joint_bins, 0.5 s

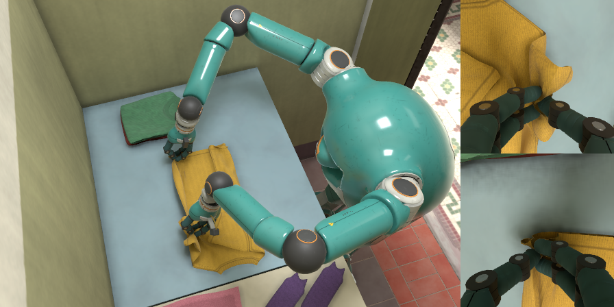R joints 129 65 -113 99 -88 54 56, 597 -203 39, 30 1 -95, -95 -7 -30, 0, tips 0 -5 146, 12 5 147, -12 5 147. L joints 129 52 -102 99 -94 66 81, 588 93 77, 36 3 -93, 93 7 36, 0, tips 0 9 145, 12 -3 146, -12 -4 147. Torso joints 397. Base. Camera 598 665 1340, -12 -53 -84, -97 23 -2

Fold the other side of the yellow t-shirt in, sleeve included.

133 138 118 157 86 114 166 0 128 128 128 128 128 128 128 128 128 137 122 118 172 81 148 221 1 128 128 128 128 128 128 128 128 128 129 128 128 128
